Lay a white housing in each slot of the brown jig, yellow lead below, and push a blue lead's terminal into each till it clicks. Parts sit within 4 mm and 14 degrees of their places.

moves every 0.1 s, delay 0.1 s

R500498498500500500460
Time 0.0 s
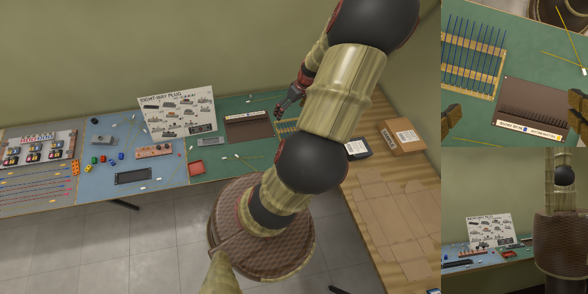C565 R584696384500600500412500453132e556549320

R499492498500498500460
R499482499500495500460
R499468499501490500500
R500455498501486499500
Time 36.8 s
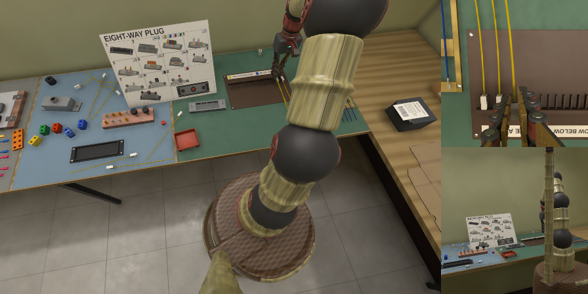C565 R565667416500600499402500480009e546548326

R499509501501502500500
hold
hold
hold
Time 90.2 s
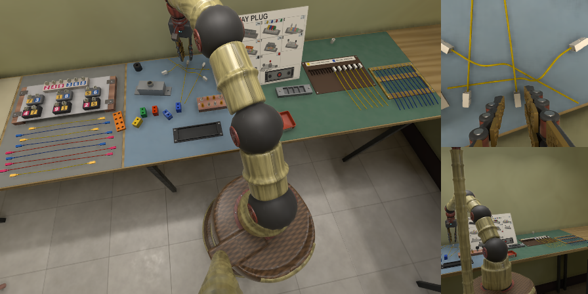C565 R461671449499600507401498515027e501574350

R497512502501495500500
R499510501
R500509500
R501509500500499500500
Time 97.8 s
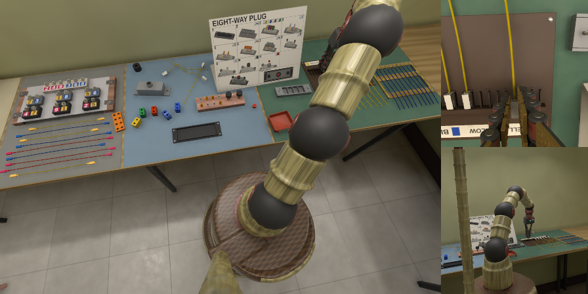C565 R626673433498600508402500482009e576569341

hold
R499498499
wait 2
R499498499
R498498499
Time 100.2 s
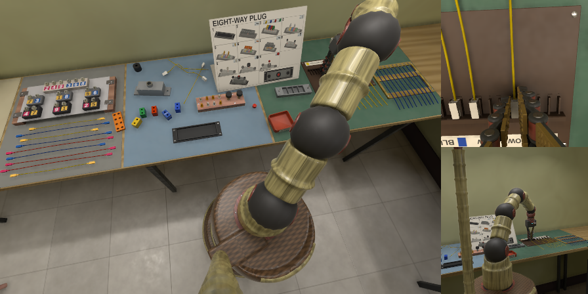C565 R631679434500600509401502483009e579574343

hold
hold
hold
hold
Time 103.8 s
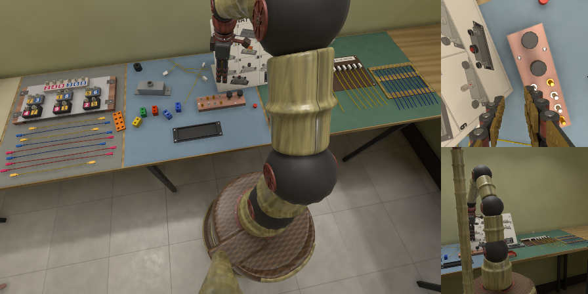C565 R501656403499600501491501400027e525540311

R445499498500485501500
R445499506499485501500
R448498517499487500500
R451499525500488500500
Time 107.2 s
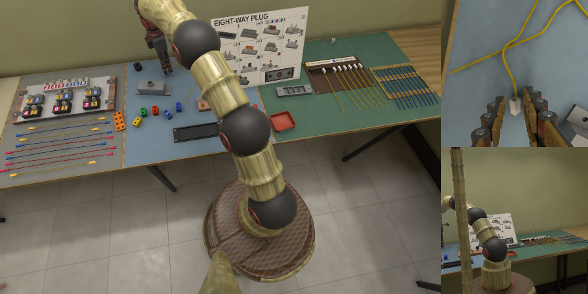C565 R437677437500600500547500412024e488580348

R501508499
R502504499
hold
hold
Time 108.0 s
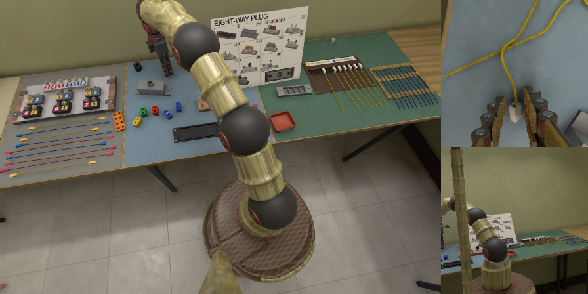C565 R437681437501600500547500411024e487582349

hold
hold
hold
R501498499
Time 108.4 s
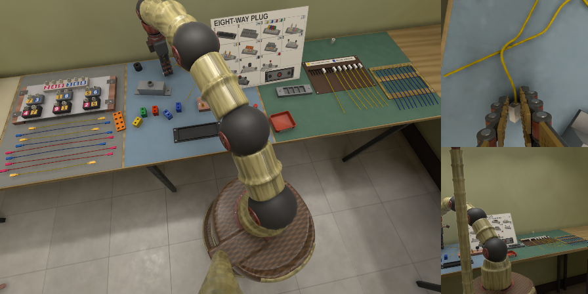C565 R437681437501600500547500411015e487582349

R501498499500500501496
hold
hold
hold
hold
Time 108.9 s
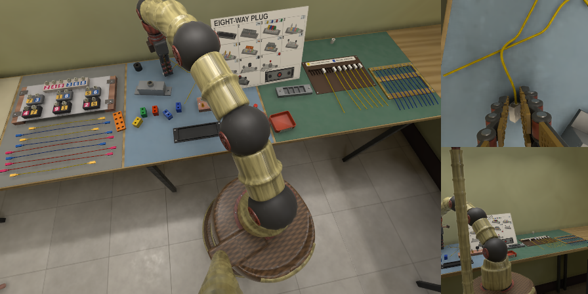C565 R437681437500600500546500411015e488581349

hold
R502488499500501500500
R502476498
R502460498500502500500
R502451497500503500500
R502444498500504500500
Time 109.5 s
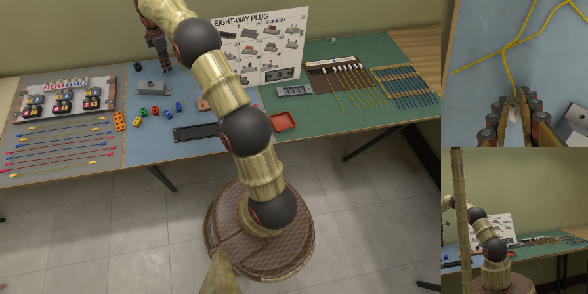C565 R437672436500600500545500411015e489578347

R503442497500503500500
R503442497499503500500
R504442496499504500500
R510445491500506500500
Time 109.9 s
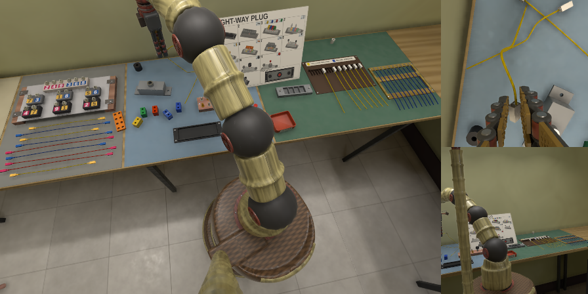C565 R438649435500600500541500409015e490571344

R518450484500509500500
R530462475500513500500
R539478468499516500500
R544491464499517500500
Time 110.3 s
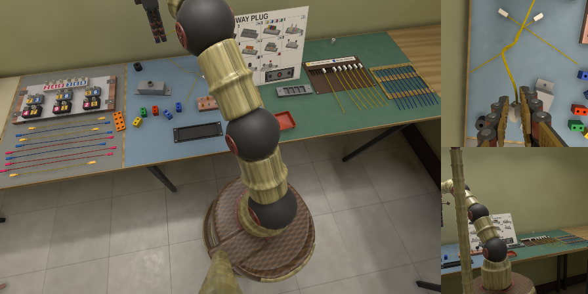C565 R444629429500600501529501404015e496560336

R545496463499517499500
R545498463499517499500
R545499463499517499500
R546498465499517500500
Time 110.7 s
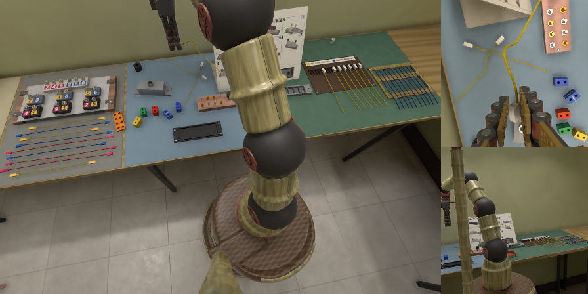C565 R462628414500600501504501400015e508544320

R549499469499518500500
R552499475499518499500
R555501482499518499500
R556501489500518499500
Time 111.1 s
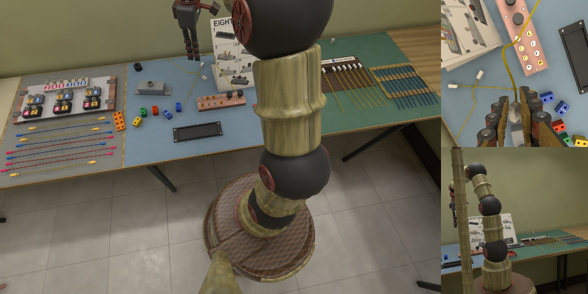C565 R481628401499600500479500402015e520536306

R558501494500517499500
R558502497499517499500
R558502498499517499500
R558502498500517499500
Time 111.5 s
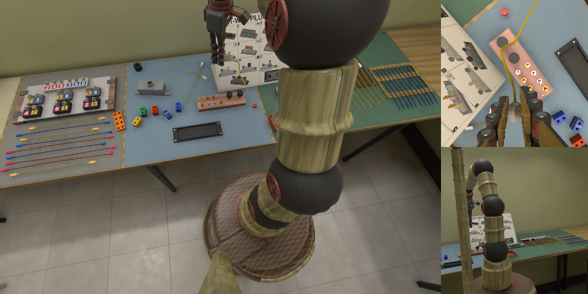C565 R504629398499600500455500411015e528533299

R559502497500517499500
R558501497500517499500
R558501497500517499500
R558502498500517499500
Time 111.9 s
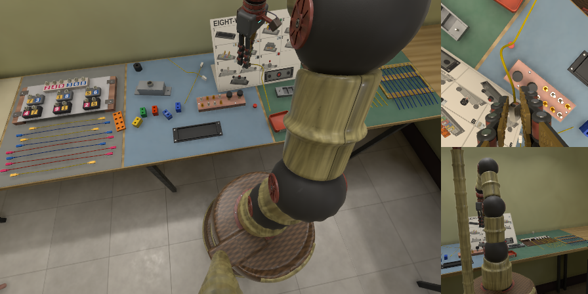C565 R528631396499600500434499425015e533532296

R558502498500517499500
R558502497500517499500
R558502497500517498500
R558502497500517498500
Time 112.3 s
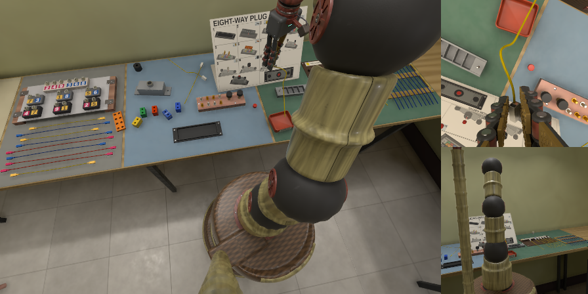C565 R551632395499600500418499443015e538532296

R558502498500517499500
R558501498500517499500
R558501497500517499500
R557501497500517499500
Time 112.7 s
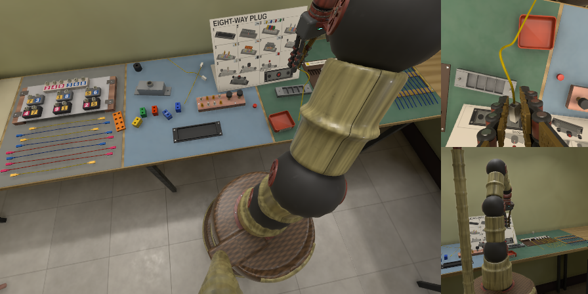C565 R575634393499600500406499465015e544534299

R557502497500518499500
R557504498500517498500
R556507500500516498500
R550516508500515499500
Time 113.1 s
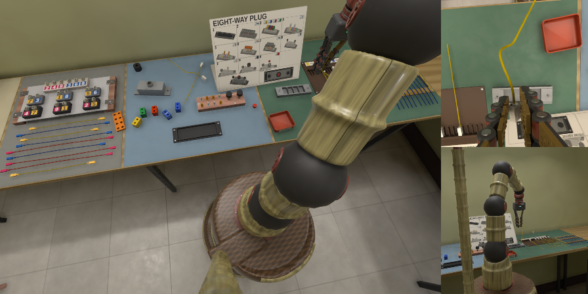C565 R598635392499600500401499489015e553536303

R542526516500513499500
R528537524500509499500
R515543530501505499500
R507546532501503499500
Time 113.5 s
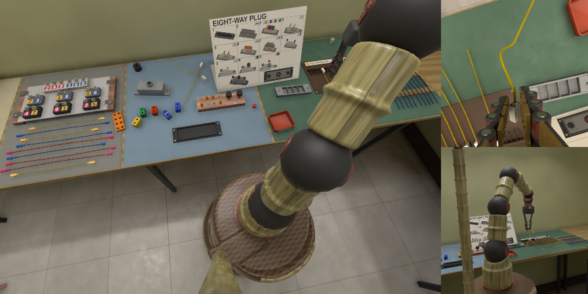C565 R616646398499600499400499508015e563544314

R505545532
R504542530501501499500
R504537527501501499500
R502528520
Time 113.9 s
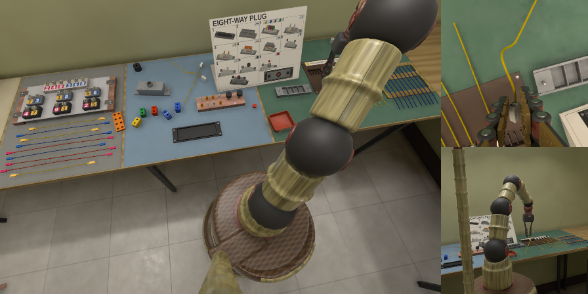C565 R619665410500600499401500512015e569555328

R501519514502501500500
R500514509
R500513507
R500513506
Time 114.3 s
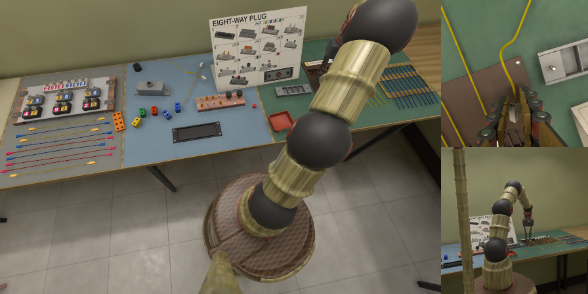C565 R620675416500600500401500513015e572561334

R500511505
R500506503
hold
R500498499
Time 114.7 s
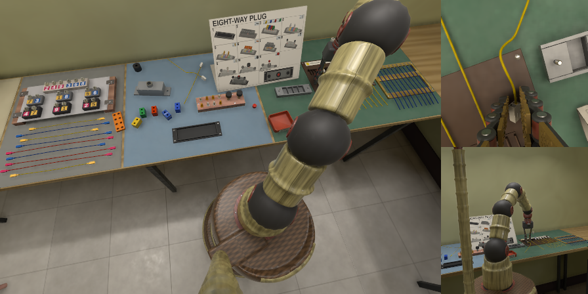C565 R620680419500600500401500513015e573565337

hold
hold
hold
R499498499
R498498499
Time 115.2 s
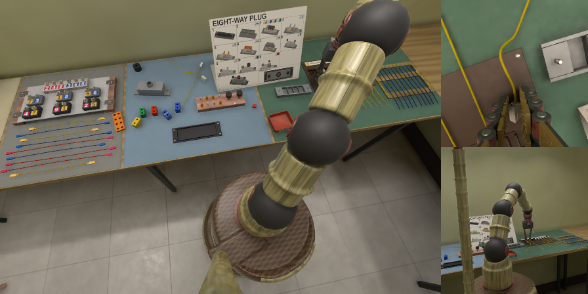C565 R620680419500600500401500513015e573565337

hold
hold
hold
R500497498500500500510
R500497498500500500509
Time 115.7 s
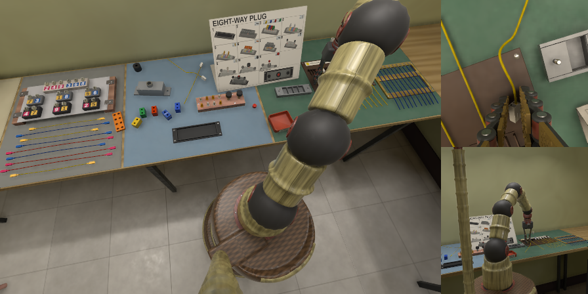C565 R620680419500600500401500513015e573565337

hold
hold
hold
hold
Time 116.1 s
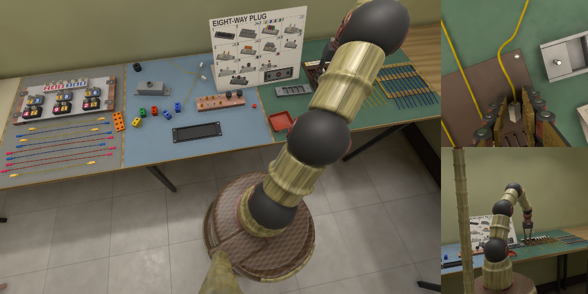C565 R620680419500600500401500513024e573564337

hold
hold
hold
hold
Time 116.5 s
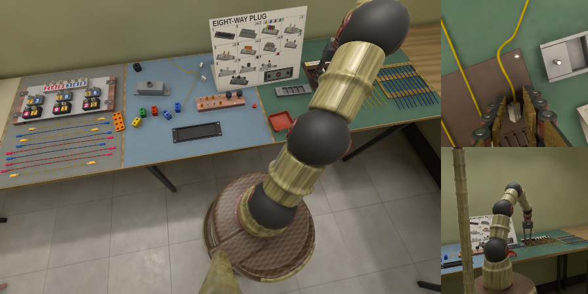C565 R620680419500600500401500513024e573564337

R500498499499500502500
R501497499499500506500
R502497500498499511500
R502496500498499514500
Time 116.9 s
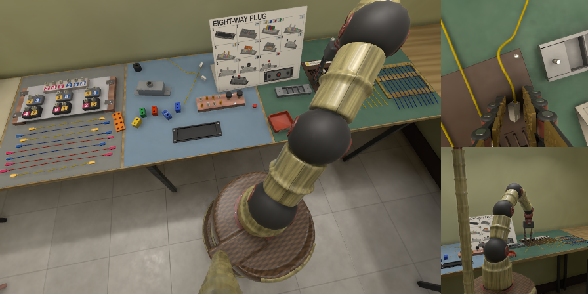C565 R621679419494600499401494513024e575566338

R503496500497499516500
R503496499497499518500
R503496499497500518500
R503497499497502518492
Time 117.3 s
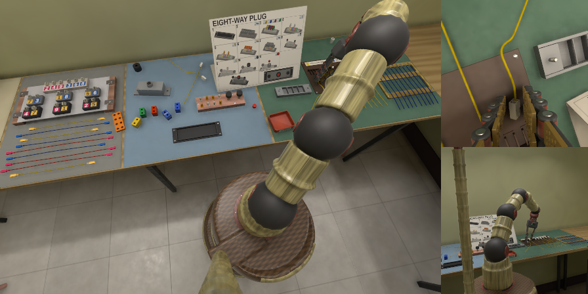C565 R622678419471596495405472512024e584574341

R503497499496503518500
R504498499496503518500
R504499499497502517500
R502499499498502515500
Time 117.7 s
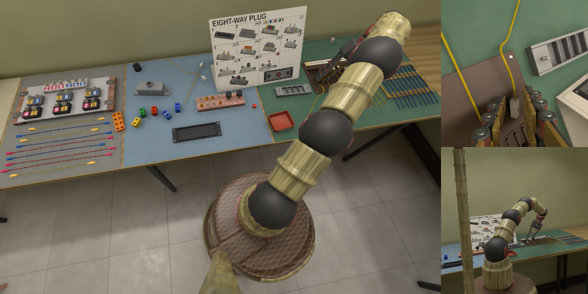C565 R623678420448585492415450517023e594589346

R501498499498502511500
R500497498498501508500
R499498498
hold
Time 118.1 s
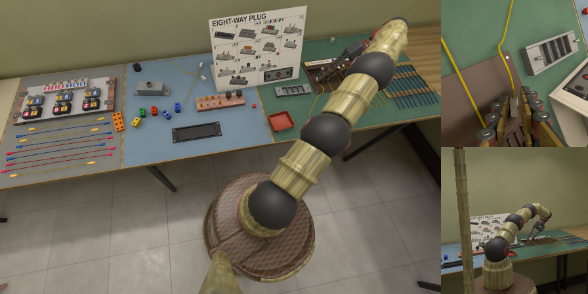C565 R624678420436576490424439520016e601602348

hold
hold
R499500498501500502500
R498501498502500504500
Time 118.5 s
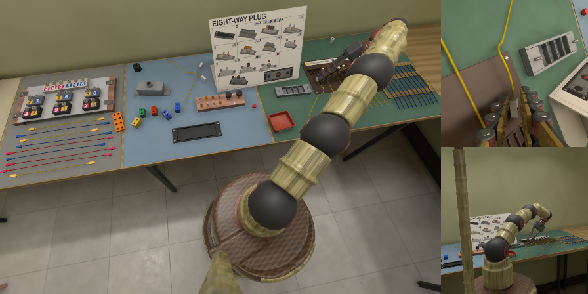C565 R624678420436576490424438520016e601603348

R498501498502499505500
R498500498502499505500
hold
hold
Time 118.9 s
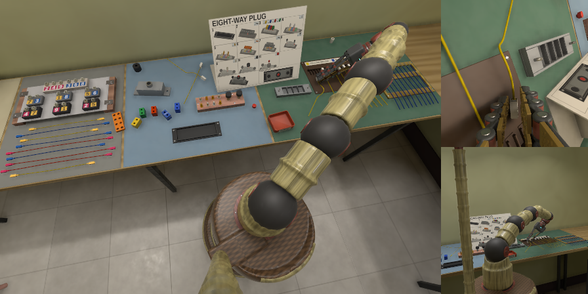C565 R624679420431572492428433518016e603606348

hold
R499499499500500500492
R499499499
hold
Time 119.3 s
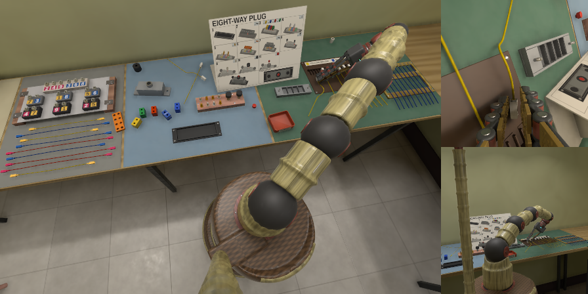C565 R624679420431572492428433518016e603607348

hold
hold
hold
hold
